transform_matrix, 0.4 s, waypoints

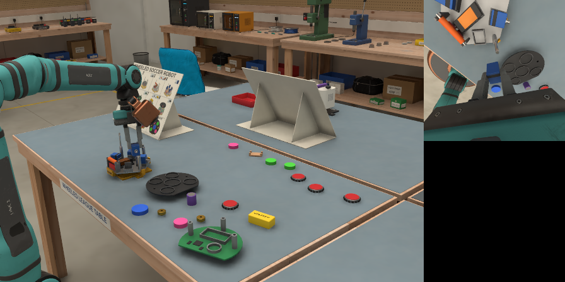R 492 166 136, -6 -23 -97, 96 -27 0, 25. Base. Camera -100 -1189 670, 52 78 -34, 82 -56 -4
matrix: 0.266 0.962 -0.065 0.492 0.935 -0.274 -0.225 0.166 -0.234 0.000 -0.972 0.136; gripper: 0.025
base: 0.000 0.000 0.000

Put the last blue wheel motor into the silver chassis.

matrix: 0.416 0.903 -0.107 0.485 0.872 -0.429 -0.237 0.228 -0.260 0.005 -0.966 0.096; gripper: 0.000
